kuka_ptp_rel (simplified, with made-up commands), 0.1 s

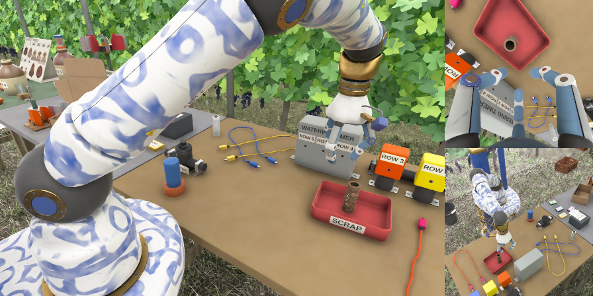R joints 54 46 46 78 -33 69 -114, 550 -242 144, 2 0 -100, -32 95 -1, 45, tips 0 -30 147, 26 15 146, -26 15 147. Torso joints 450. Base. Camera -49 -339 462, 70 52 -48, 59 -81 -2

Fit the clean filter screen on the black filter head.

PTP_REL {A1 -2.31, A2 -0.51, A3 0.53, A4 1.37, A5 -0.26, A6 -1.03, A7 0.68}
GRIP(45.1)
